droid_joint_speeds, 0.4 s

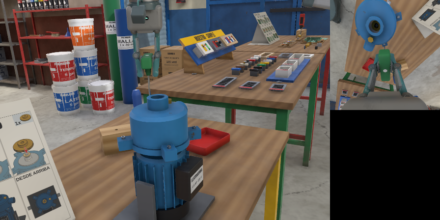R joints -8 103 194 194 -1 -102 69, 874 116 324, 2 -1 -100, 87 49 1, 20. Torso joints 613. Base. Camera 490 680 451, 50 -81 -31, -86 -51 -5

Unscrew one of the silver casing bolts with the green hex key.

[0.00, 0.00, 0.007, 0.007, -0.03, -0.04, 2.21, 0.89, 0.000, 0.000, 0.000, 0.000]
